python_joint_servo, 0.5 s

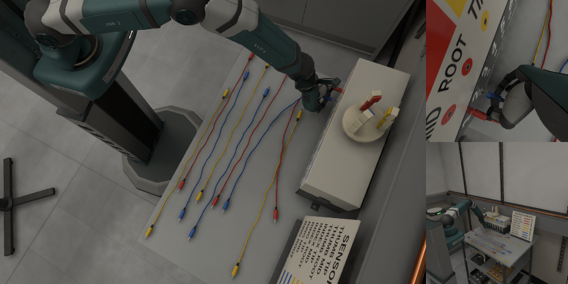R joints -15 75 66 18 134, 743 193 38, 55 59 -59, -13 -63 -76, 1, tips 18 35 106, 20 57 108, 7 45 62. Torso joints 809. Base. Camera 642 -305 945, -22 25 -94, 94 33 -13
arm.servo_j([-0.256, 1.310, 1.145, 0.306, 2.334])
arm.gripper.move(0.001)
arm.move_thumb(0.018, 0.035, 0.106)
arm.move_index(0.020, 0.057, 0.108)
arm.move_middle(0.007, 0.045, 0.062)
torso.move(0.809)
base.move(0.000, 0.000, 0.000)

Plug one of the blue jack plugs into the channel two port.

arm.servo_j([-0.256, 1.308, 1.185, 0.196, 2.408])
arm.move_thumb(0.020, 0.050, 0.097)
arm.move_index(0.022, 0.042, 0.098)
arm.move_middle(0.007, 0.045, 0.063)
